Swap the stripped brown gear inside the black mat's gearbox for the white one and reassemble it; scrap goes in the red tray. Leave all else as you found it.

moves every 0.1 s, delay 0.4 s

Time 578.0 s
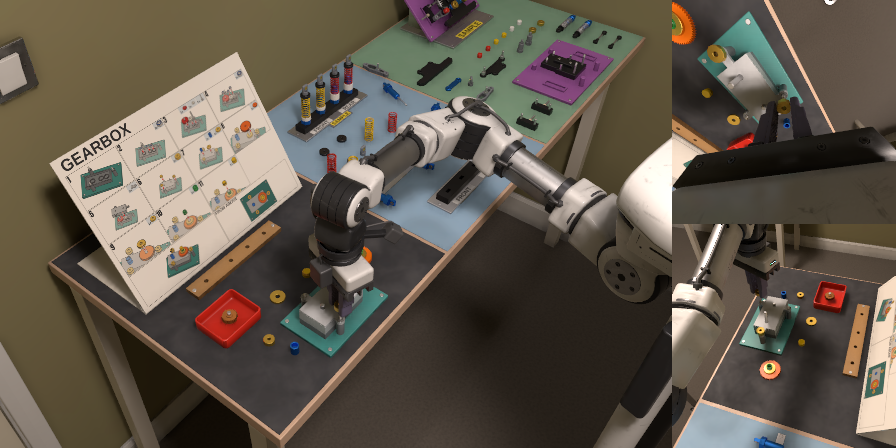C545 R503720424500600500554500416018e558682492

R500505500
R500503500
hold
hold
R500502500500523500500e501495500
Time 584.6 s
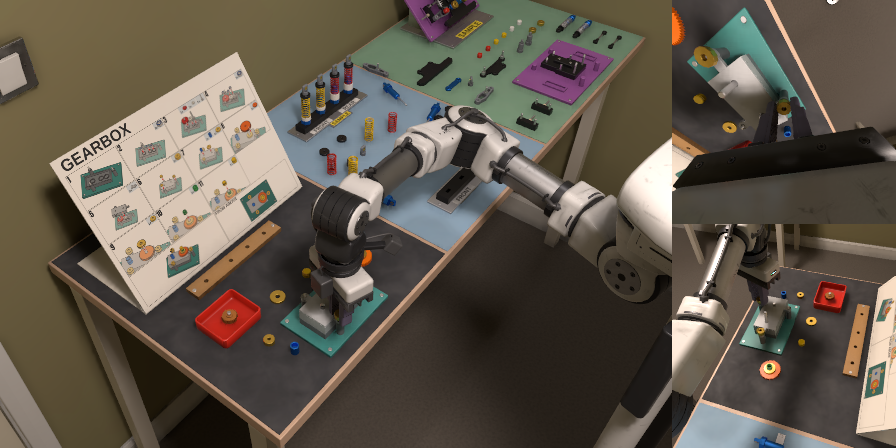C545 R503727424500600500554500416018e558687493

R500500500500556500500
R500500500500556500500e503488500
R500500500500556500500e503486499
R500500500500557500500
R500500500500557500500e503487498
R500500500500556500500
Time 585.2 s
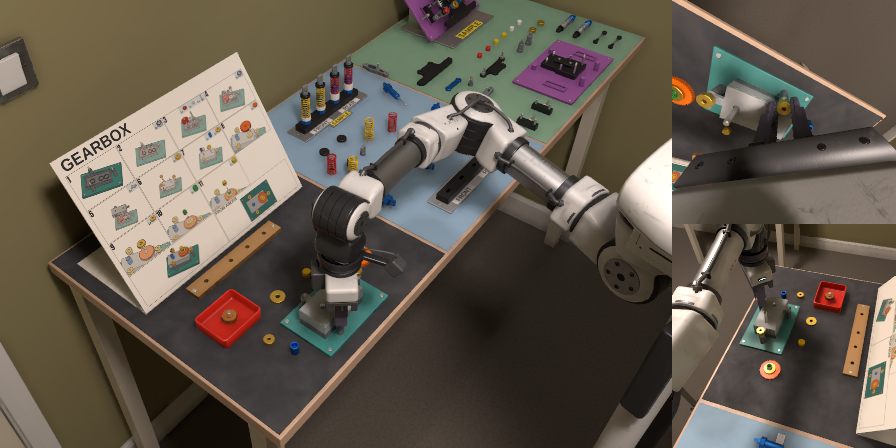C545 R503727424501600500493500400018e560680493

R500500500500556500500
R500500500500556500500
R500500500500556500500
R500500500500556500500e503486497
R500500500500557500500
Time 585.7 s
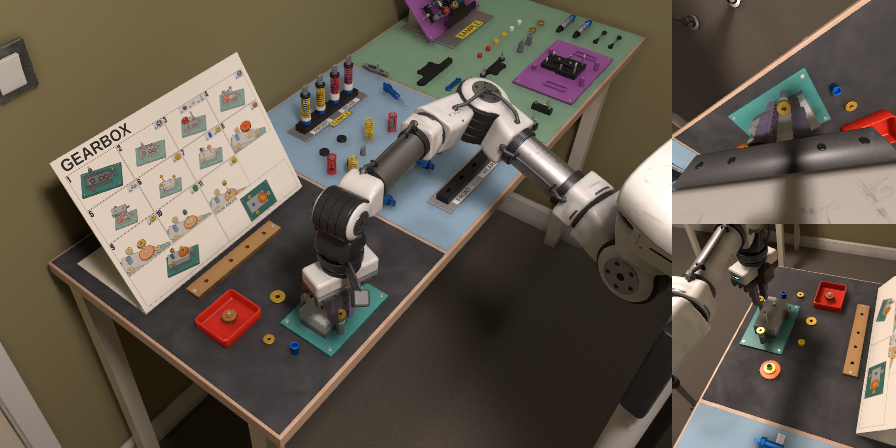C545 R503727424501600500410500456018e562673493

R500500500500557500500
R500500500500556500500e499501500
R500500500500556500500e498506501
R500500500500556500500
R500500500500557500500e499502500
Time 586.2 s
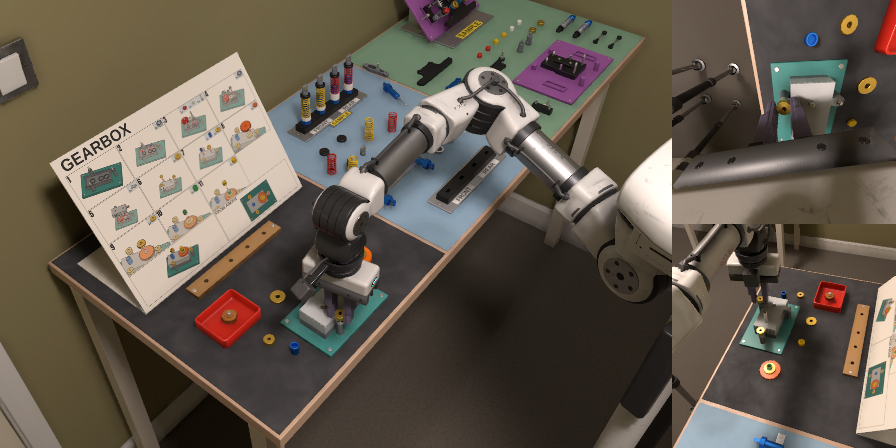C545 R503727424500600500417500556018e563667492

R500499500500557500500
R500499500500556500500e500496498
R500499500500556500500e499502500
R500499500500556500500
R500499500500557500500e499500499
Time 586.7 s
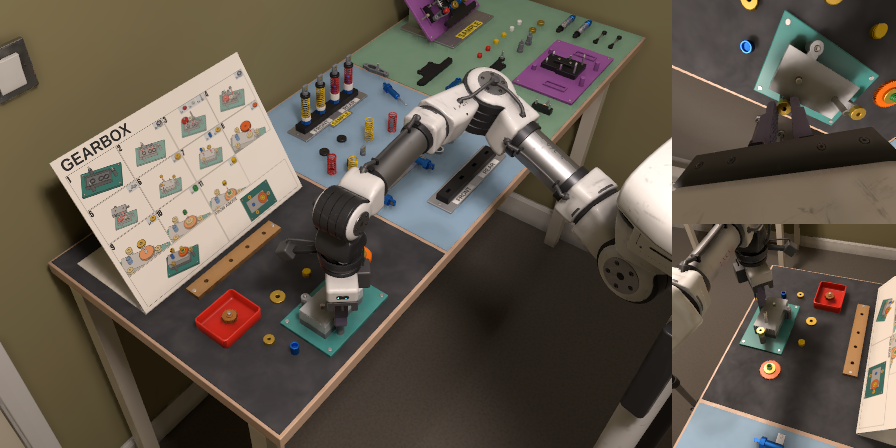C545 R503727424500600500506500600018e563667492

R500499500500557500500e499501499
R500499500500556500500
R500499500500553500510
R500499500500535500506
R500499500500511500500
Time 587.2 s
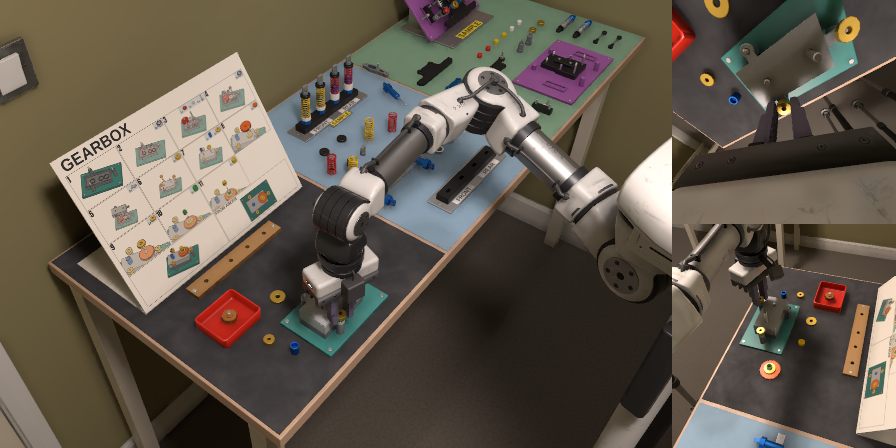C545 R503727424500600500590500544018e563667492

R500499500500481500500e499502500
R500499500500456500500
R500500500500445500500e495516503
R500501500500444500500
R500501500500444500500e496514502
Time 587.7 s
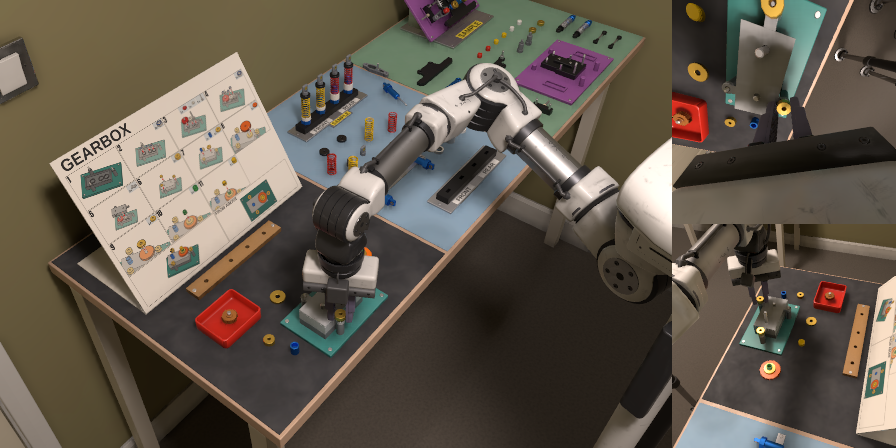C545 R503727424500600500599500489022e564665491

R500501500500444500500
R500500500501444500500
R500500500501443500500e496512500
R500500500500443499500
R500500500500444499500e497510500
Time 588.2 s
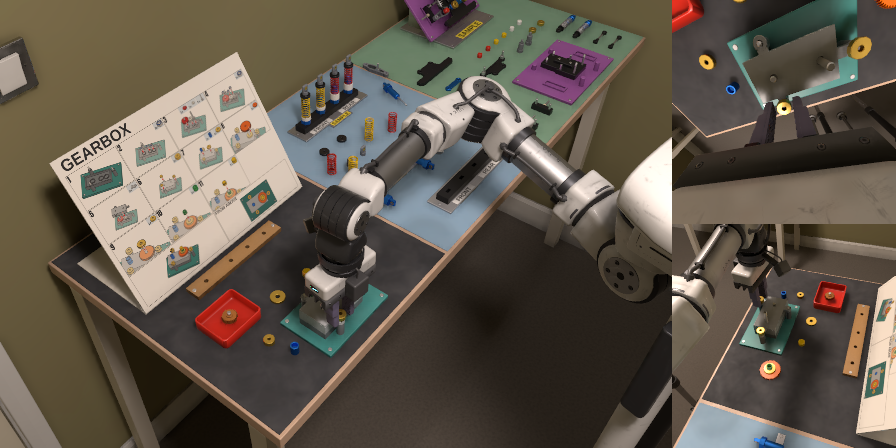C545 R503727424500600500563500578024e562672493

R500500500500444500500
R500500500500444500500e498511501
R500501500500444500500
R500500500500444500500e498508500
R500500500500443500500e499504500
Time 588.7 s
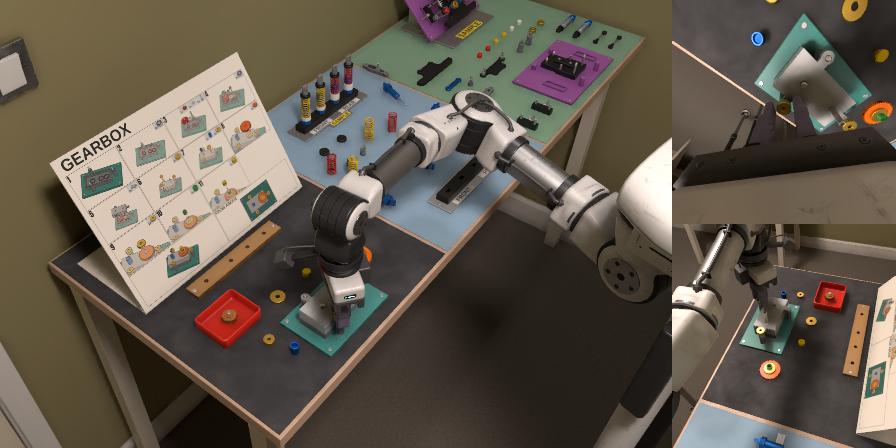C545 R503727424501600500465500594024e560679493

R500500500500443500500e502492500
R500500500500444500500e501495500
R500499500500444500500e499501499
R500500500500444500500
R500501500500444500500e501496500
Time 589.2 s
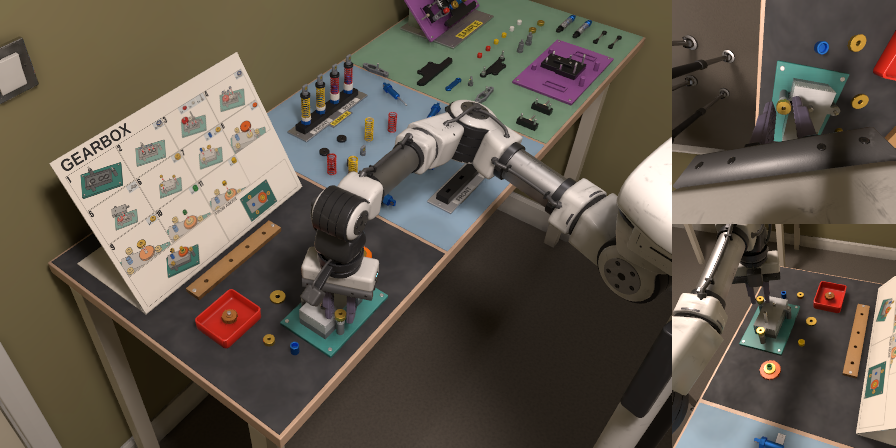C545 R503727424501600500401501516024e559684493

R500500500500443500500e502490500
R500499500500443500500
R500500500500444500500e498509500
R500501500499444500500e501500501
R500500500500444500500e502491500
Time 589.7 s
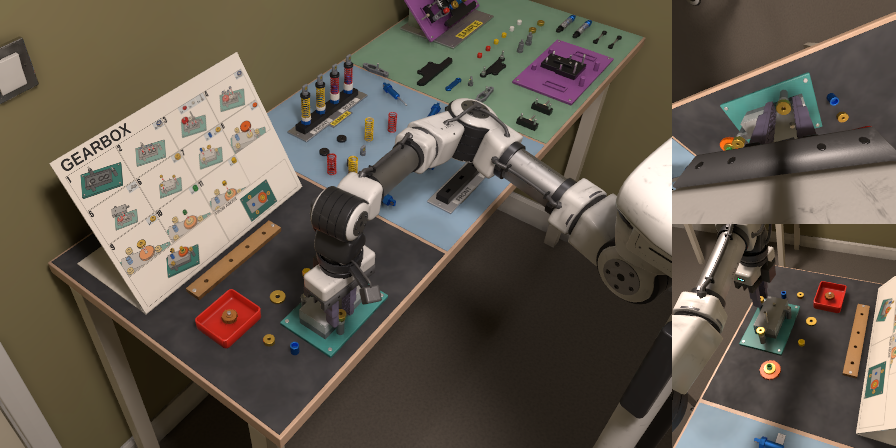C545 R503727424501600500436501423024e559683493

R500499500500447500484
R500500500500465500500e500504501
R500500500500485500500
R500500500
hold
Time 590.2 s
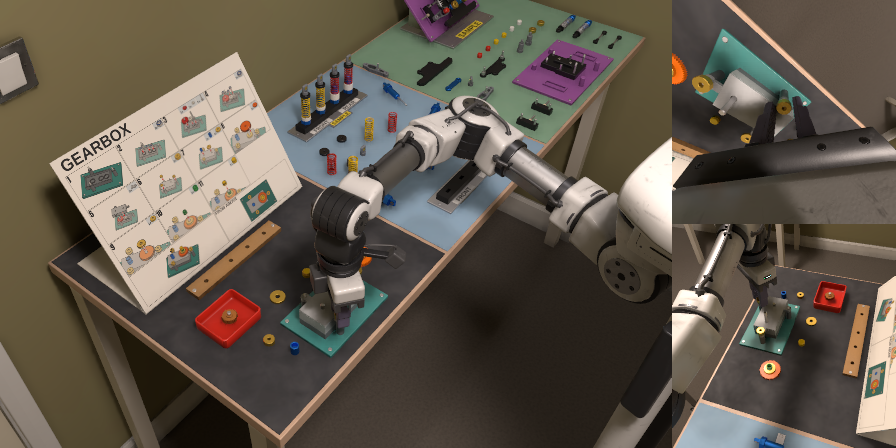C545 R503727424500600501534500406024e559682493

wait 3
R500500500500523500500e502496501
R500500500500546500500e503492501
R500500500500556500500e503488500
R500500500500556500500
R500500500500556500500e503487499
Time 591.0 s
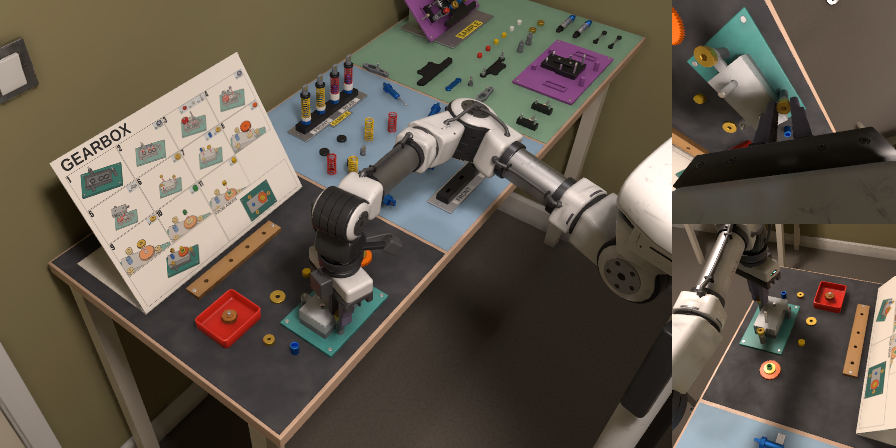C545 R503727424501600500554500416018e559683493

R500500500500556500500
R500500500500557500500e503488499
R500500500500557500500
R500500499500556500500e504484498
R500500499500556500500
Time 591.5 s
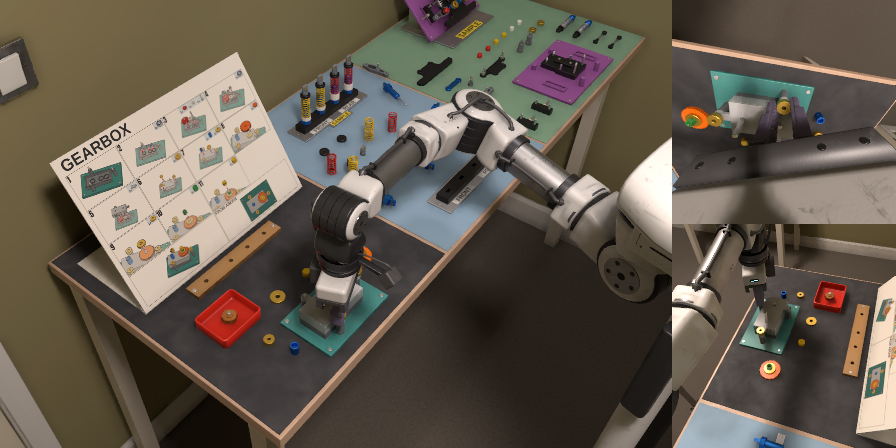C545 R503727424501600500463500407018e560677493

R500500499500556500500e503484496
R500500499500556500500
R500500500500557500500e500497499
R500500500500557500500
R500500500500556500500
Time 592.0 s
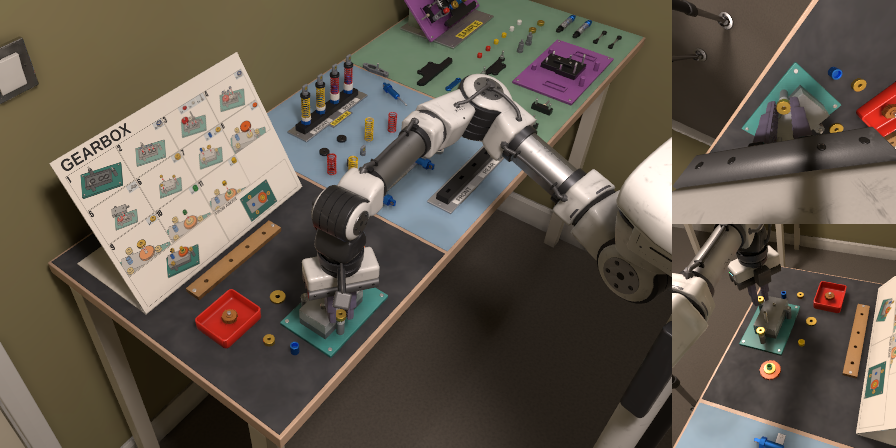C545 R503727424500600500401500486018e562670492

R500500500500556500500e499503500
R500500500500556500500
R500500500500556500500e499502500
R500500500500557500500e499502500
R500500500500557500500
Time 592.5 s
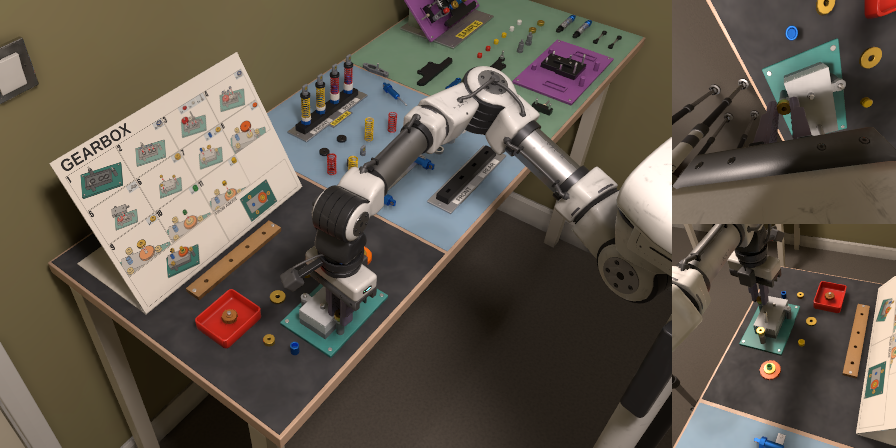C545 R503727424500600500438500578017e563666491

R500500500500556500500e500501500
R500500499500556500500
R500499499500556500500e500497499
R500499499500556500500e499503501
R500499499500557500500
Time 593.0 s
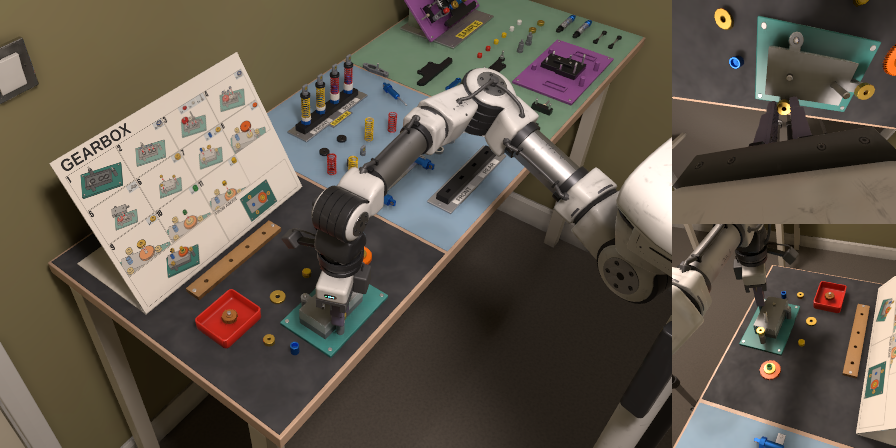C545 R503727424500600500537500593017e563667491

R500499499500553500510
R500499499500535500507
R500499499500511500500
R499499499500480500500e499504501
R500500500500456500500
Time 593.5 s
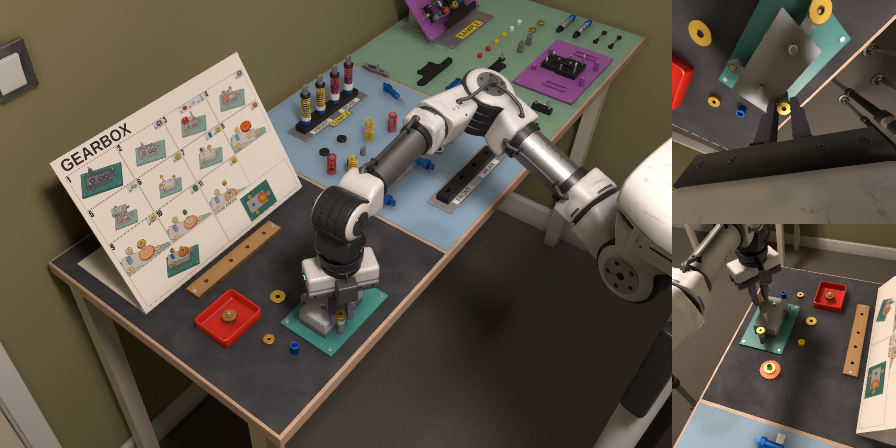C545 R503727424501600500599499515017e563667492

R500501501500446500500e497515504
R500500500500444500500
R500500500500444500500e497515503
R500500500500444500500
R500501500500443500500e497512501
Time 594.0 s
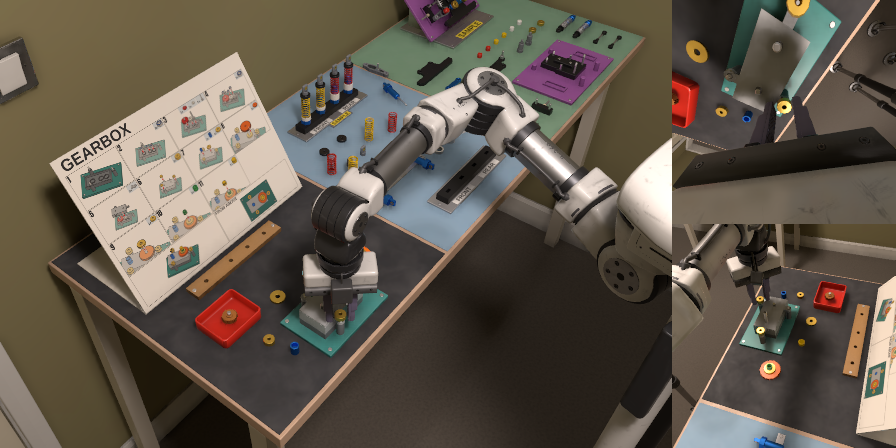C545 R503727424501600500599499516024e562668492

R500500500500443500500
R500500500500444500500e497510500
R500500500500444500500
R500500500500444500500
R500500500500444500500e497511500
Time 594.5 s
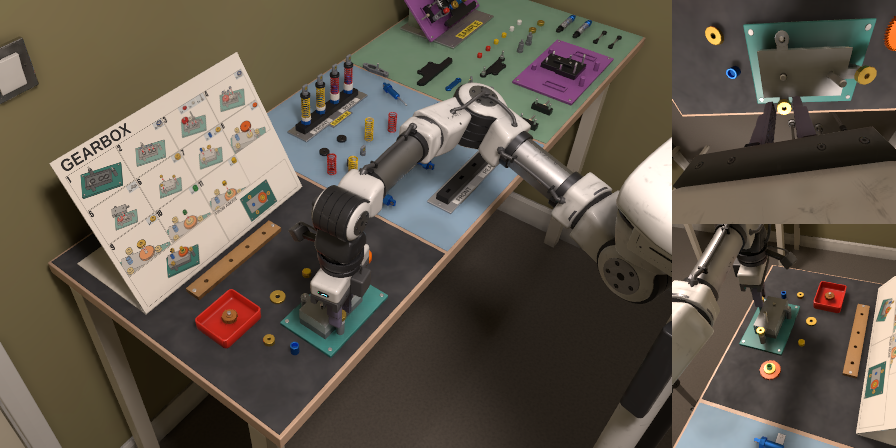C545 R503727424500600500536500593024e561676493

R500500500500444500500
R500500500501443500500e498508500
R500501500501443500500e500496499
R500500500500444500500e502491500
R500500500500444500500e501499501
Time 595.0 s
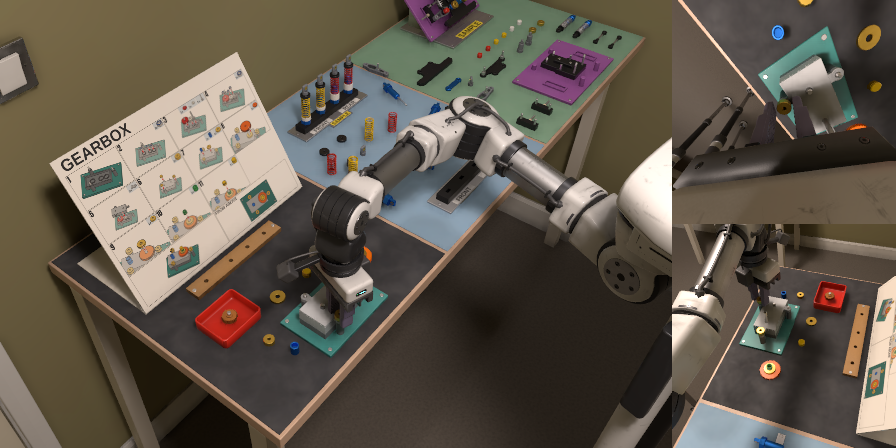C545 R503727424500600500438501578024e559682493

R500500500500444500500
R500500500500444500500e499505500
R500500500500444500500e503491501
R500500500500443500500e502492500
R500500500500443500500
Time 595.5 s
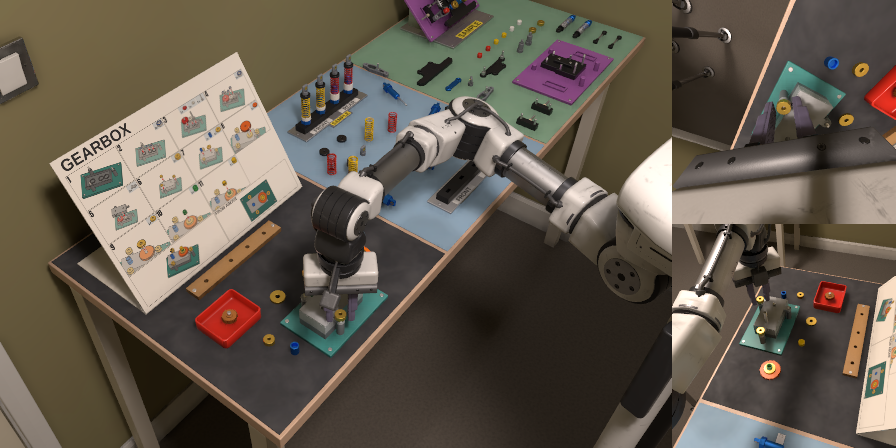C545 R503727424500600500401500485024e559683493

R500500500500444500500e498509500
R500500500500448500485e502494501
R500500500500465500500e503487500
R500500500500489500500
R500500500500519500500
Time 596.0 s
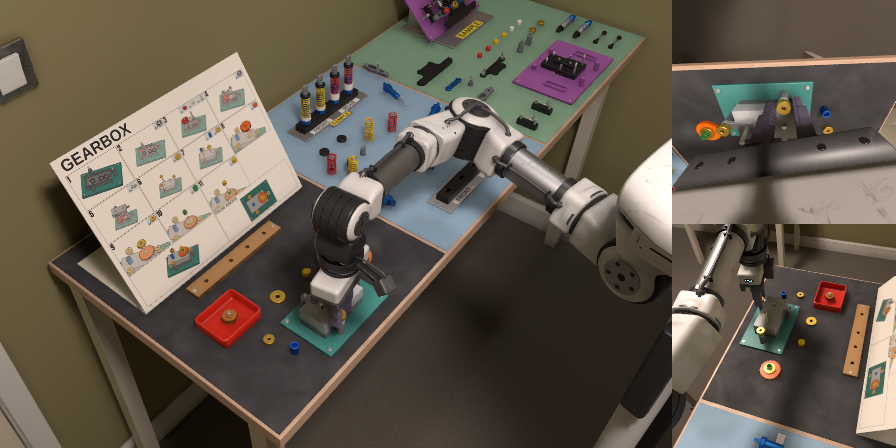C545 R503727424500600500464500407024e559683493

R500500500500543500500e502491500
R500500500500555500500
R500500500500557500500e503487499
R500500500500556500500
R500500500500556500500e504486499
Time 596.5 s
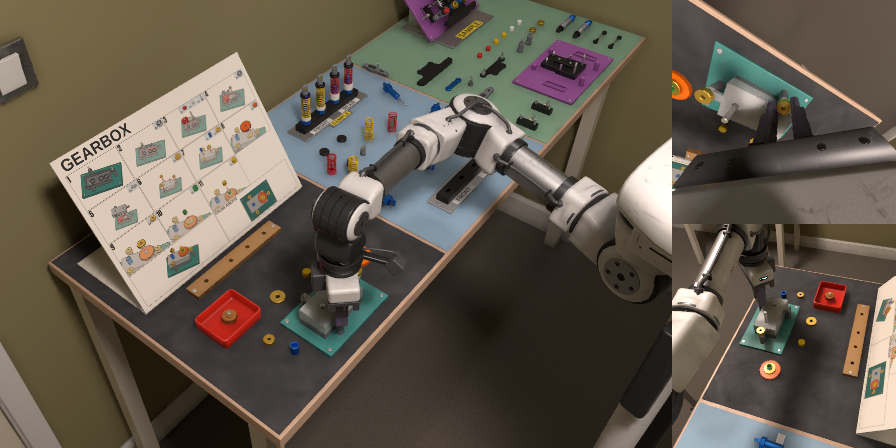C545 R503727424500600500502500400018e559681493

R500500500500556500500
R500500500500556500500e504484498
R500499500500557500500
R500499500500557500500e504483496
R500499500500556500500e501494498
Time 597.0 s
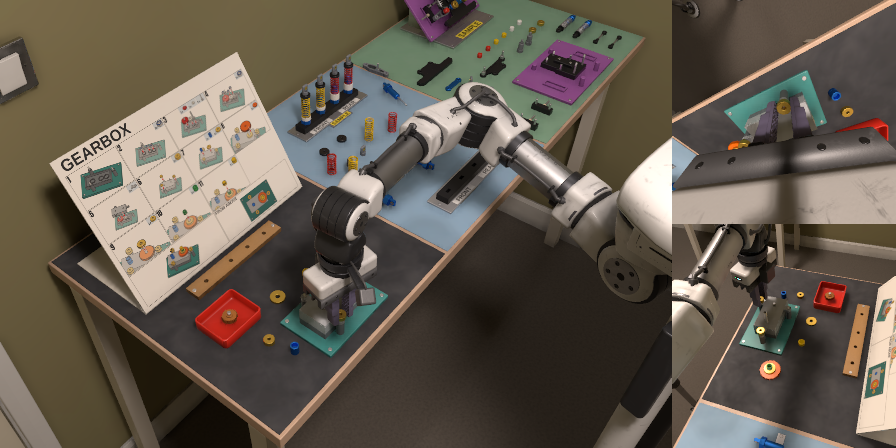C545 R503727424501600500415501447018e561674493

R500499500500556500500
R499499500500556500500
R499499500500556500500e498504500
R499499500500557500500
R500499500500557500500
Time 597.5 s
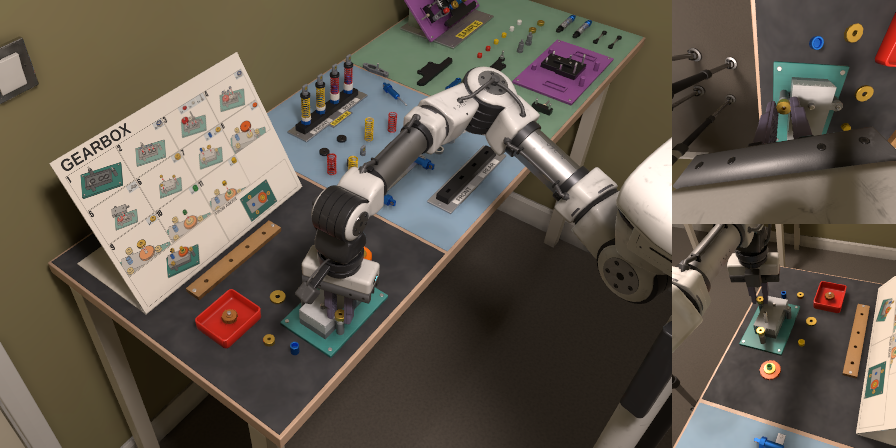C545 R503727424501600500411501547018e563667492

R500499500500556500500e499502500
R499499500500556500500
R499499500500557500500e499501499
R499499500500557500500e499501499
R499499500501556500500
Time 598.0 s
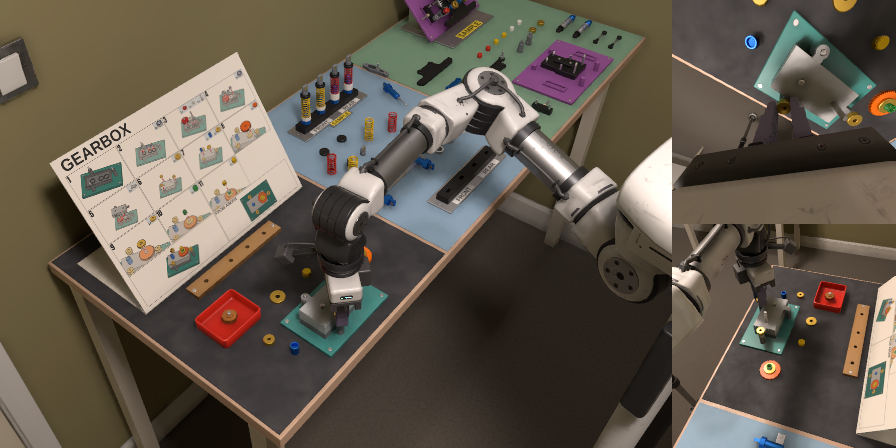C545 R503727424501600500496500600018e563666492

R500499500501556500500e499501500
R500499500500556500500
R499499500500553500510
R499499500500535501506
R499499500500515501500
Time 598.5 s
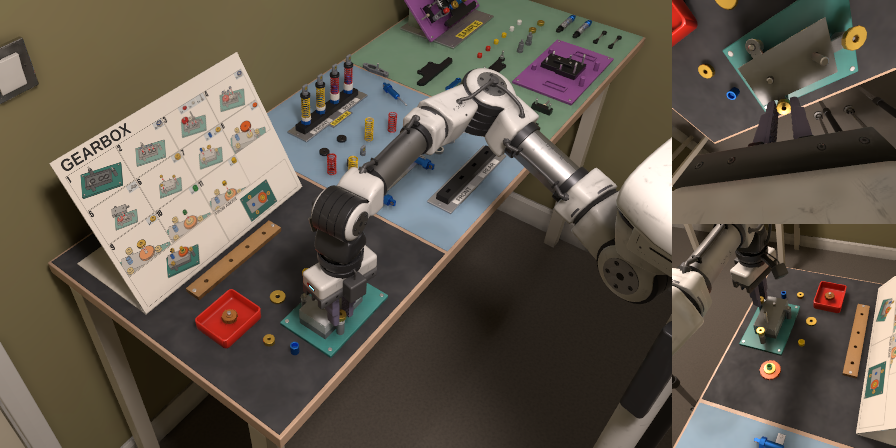C545 R503727424501600500584499554018e563667492

R500499500500504500500
hold
hold
hold
hold
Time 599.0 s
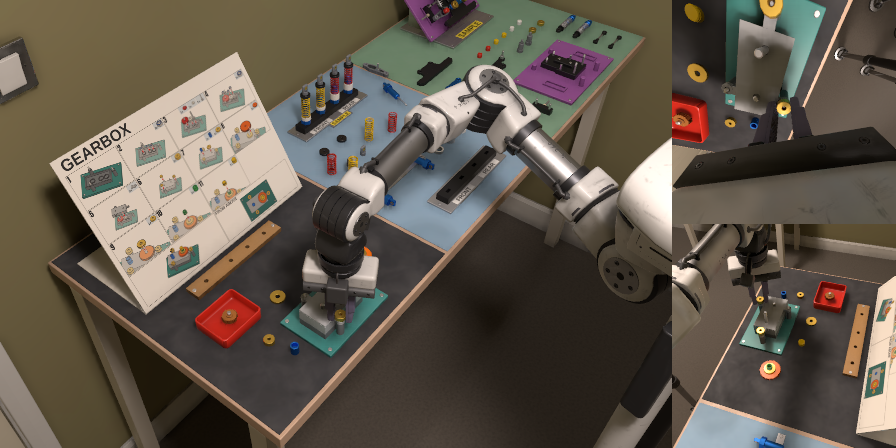C545 R503727424500600500599500483024e563666491

hold
R500500500500477500500
R500500500500454500500e496513502
R500500500500444500500
R500500500500444500500e496514502
R500501500500444500500
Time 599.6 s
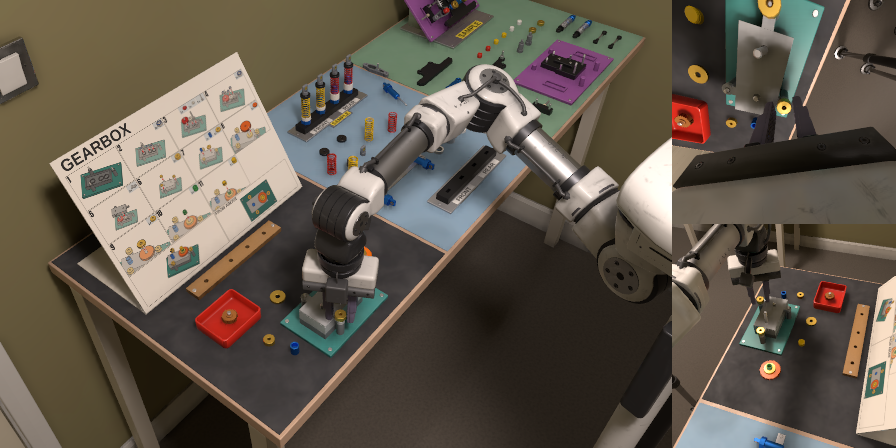C545 R503727424500600500599500486024e563666491

R500500500500443500500e496513501
R500500500500443500500
R500500500500444500500e497510500
R500501500500444500500
R500500500500444500500
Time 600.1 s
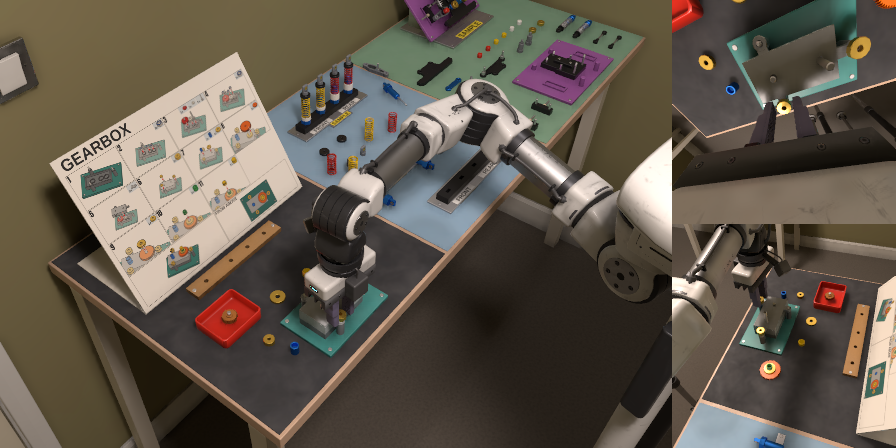C545 R503727424500600500563500578024e561673493

R500500500500444500500e497511500
R500500500500444500500
R500500500500443500500e498508500
R500500500500443500500e499504500
R500500500500444500500e502491500
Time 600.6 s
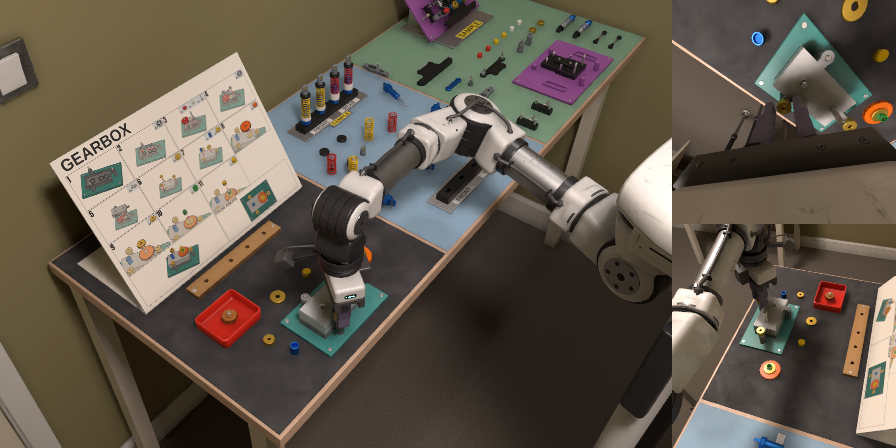C545 R503727424501600500465501594024e560681493

R500500500500444500500
R500500500500444500500e499504500
R500500500500444500500
R500500500500444501500e501497500
R500500500500443500500e502491500
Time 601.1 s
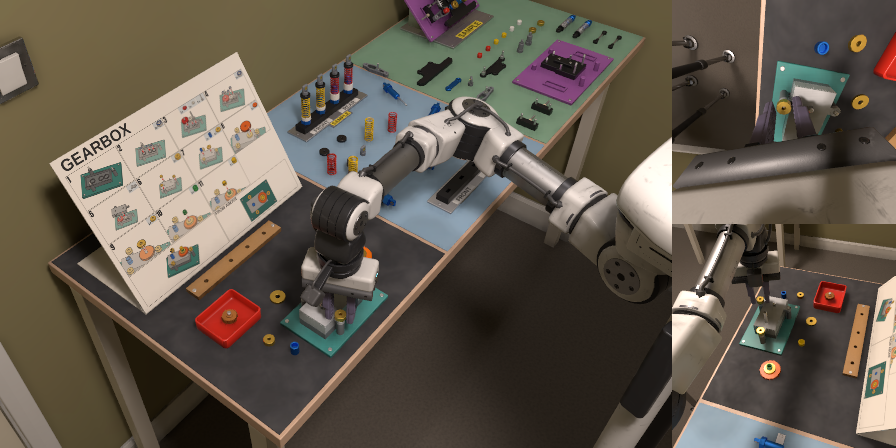C545 R503727424501600500401501516024e559682493

R500500500500443500500e501496500
R500500500500444500500
R500500500500444500500e499505500
R500500500500447500484e502494501
R500500500500465500500e503490501
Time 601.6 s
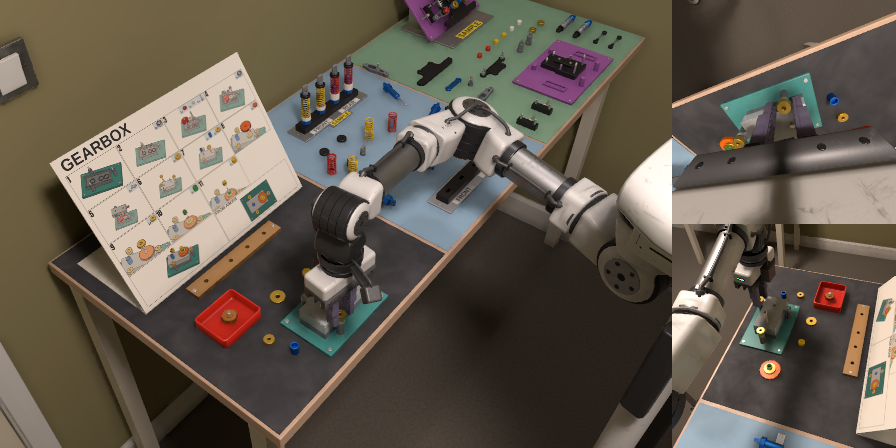C545 R503727424501600500437501423024e559682493

R500500500500489500500
R500500500500520500500
R500500500500544500500e502492500
R500500500500554500500
R500500500500556500500e503487499
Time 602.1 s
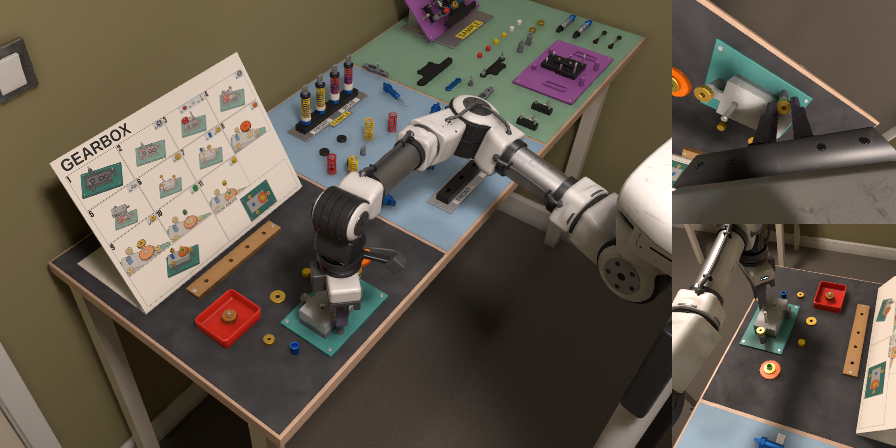C545 R503727424500600500514500401018e559682493

R500500500500556500500
R500500500500556500500e504486499
R500500500500557500500
R500500500500557500500e503484497
R500500499500556500500
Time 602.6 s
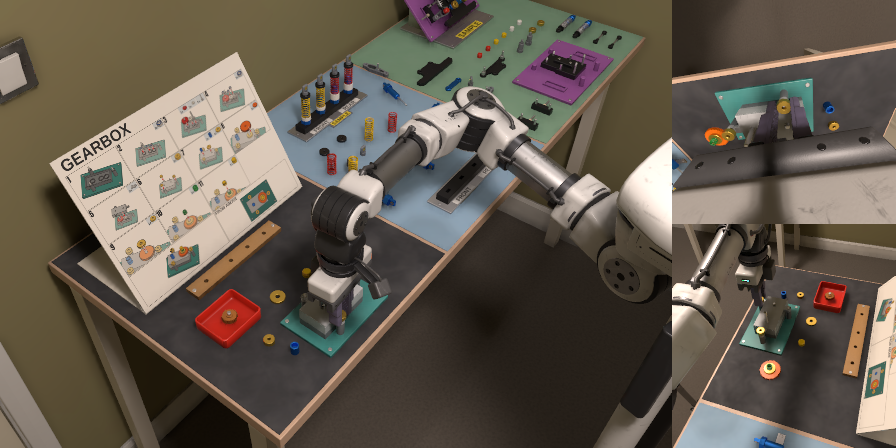C545 R503727424501600500436500423018e560677493

R500500499500556500500e503484496
R500500499500556500500
R500500500500556500500e500500500
R499500500500556500500
R499500500500557500500e499502500
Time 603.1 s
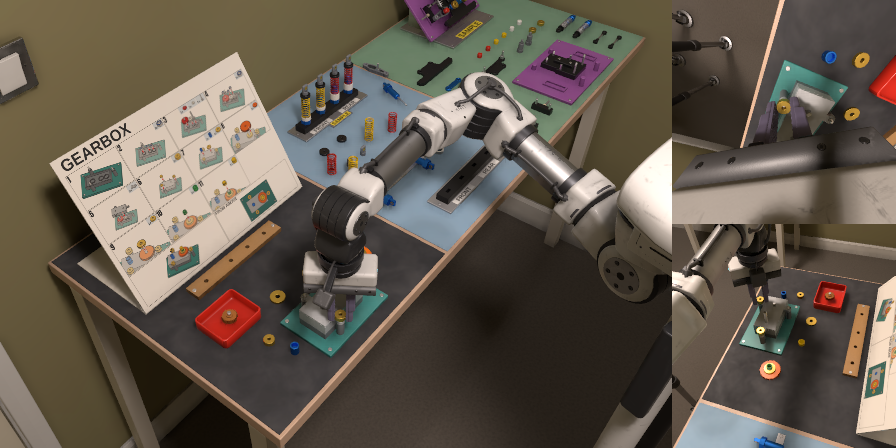C545 R503727424501600500401501517018e562670492

R499500499500557500500e499502500
R499500500500556500500
R499500500500556500500e499502500
R499500500500557500500
R499500500500557500500
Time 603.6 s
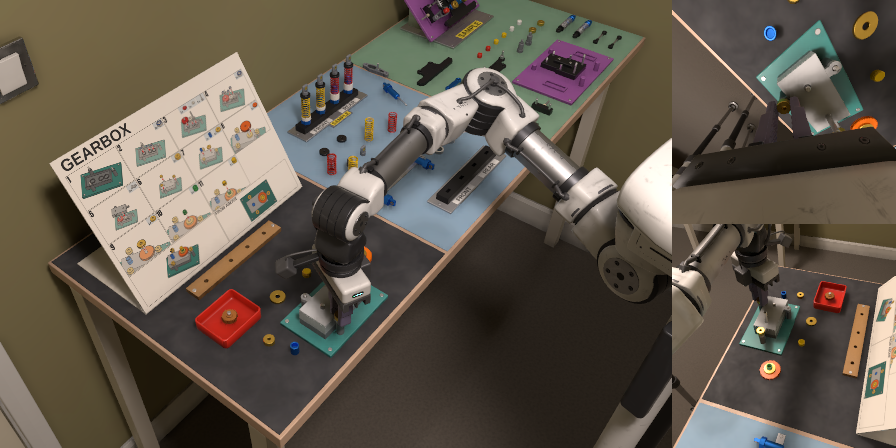C545 R504727424501600500465500594018e563667492

R499500500501556501500e500500500
R499500500501556500500
R499500500500557500500e500497499
R499500500500557500500e500502501
R499500500500553501500
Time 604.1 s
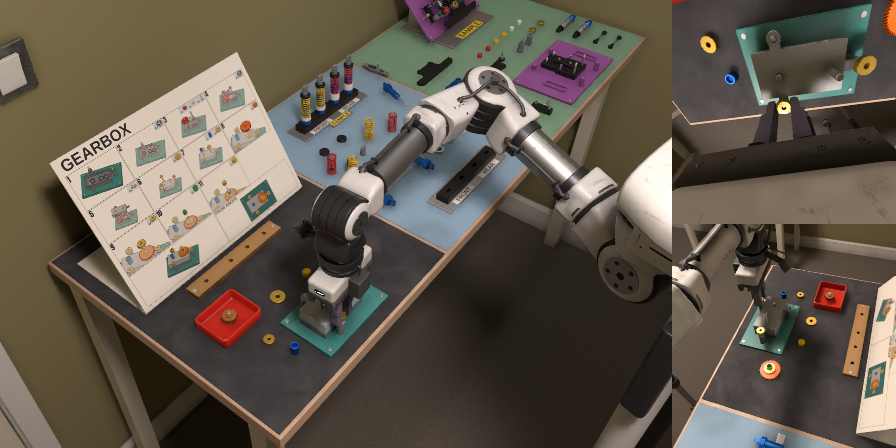C545 R504727424501600500564500577018e563667491

R500500500500534501500
R500499500500514500500
hold
hold
hold
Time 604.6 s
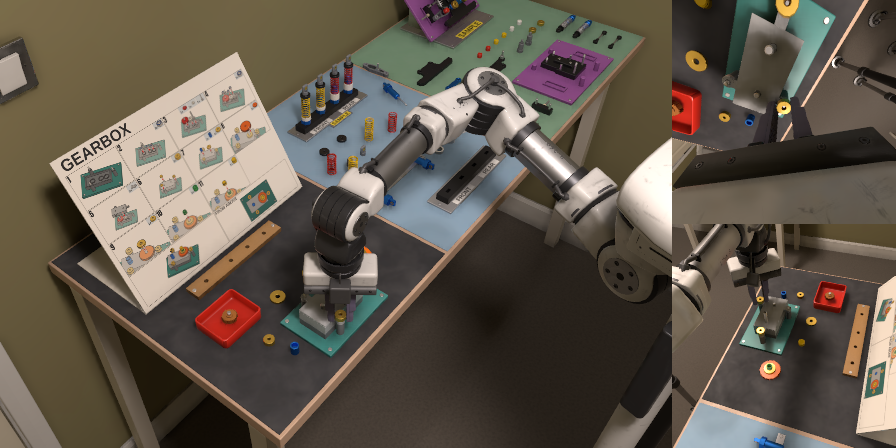C545 R503727424500600500600500491019e563667491

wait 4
R500499501500500500510
R500499501500500500506
hold
hold
R500499500
hold
R500500499500488500500
R500500500500468500500
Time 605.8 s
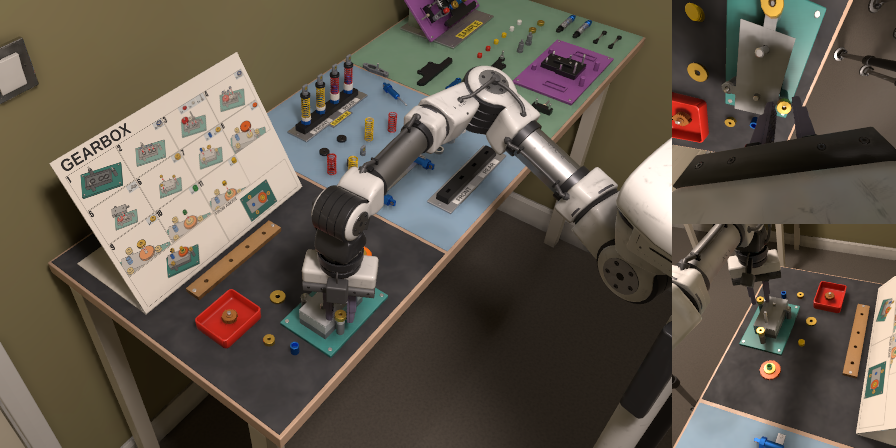C545 R503727424501600500599499485024e563666491

R500501500500453500500e497513503
R500501500500449500500
R500500500500460500500
R500500500500480500500
hold
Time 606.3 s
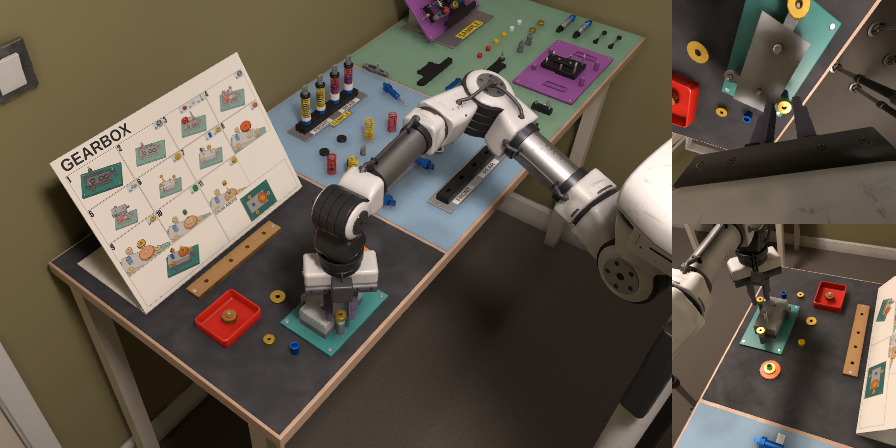C545 R503726424501600500599499516024e563668492

hold
R500500500500500500485
hold
hold
hold
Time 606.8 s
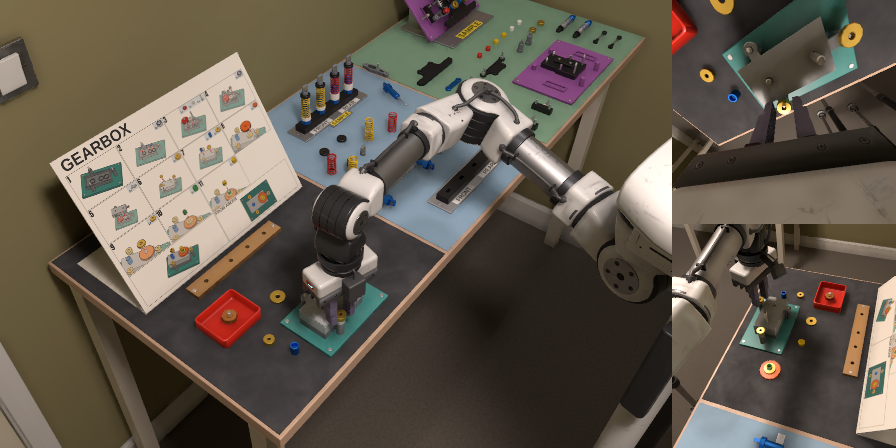C545 R503727424500600500581500558024e561673493

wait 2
R500500500500508500500
R500500500500521500500e502492499
R500500500500522500500
R500500499500512500500
hold
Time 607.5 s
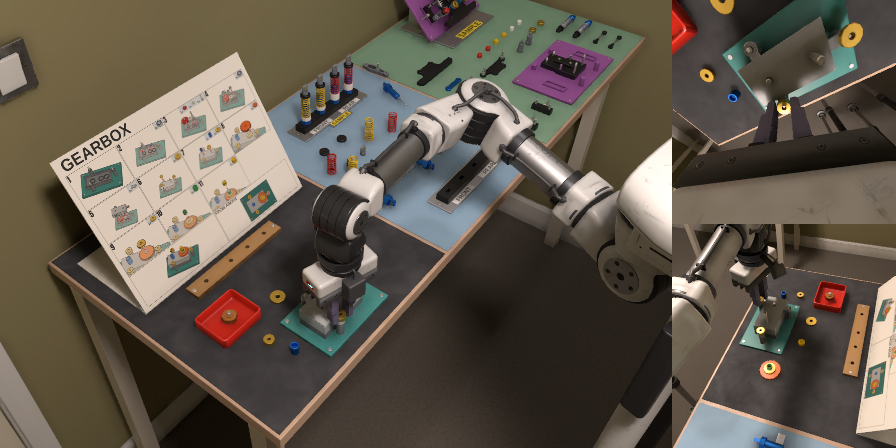C545 R503727424500600500581500559018e561673493

hold
R500500500500501500510
hold
hold
hold
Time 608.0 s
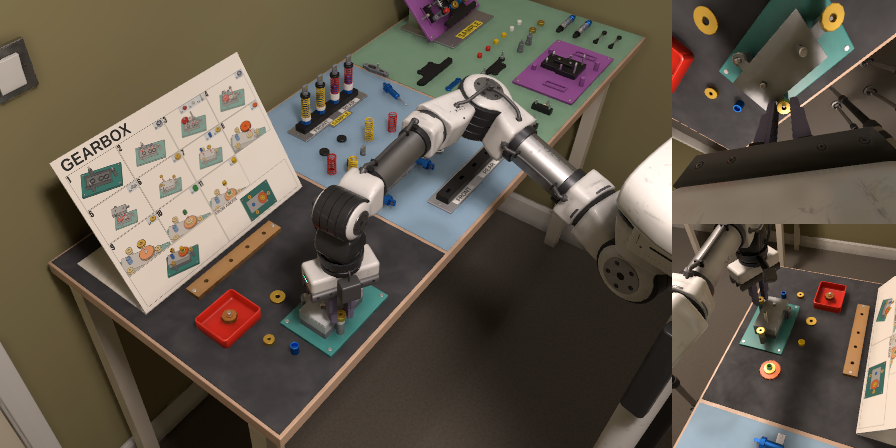C545 R503727424500600500593500537017e562671492

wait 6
R500501499
hold
hold
hold
R500489500500498500500
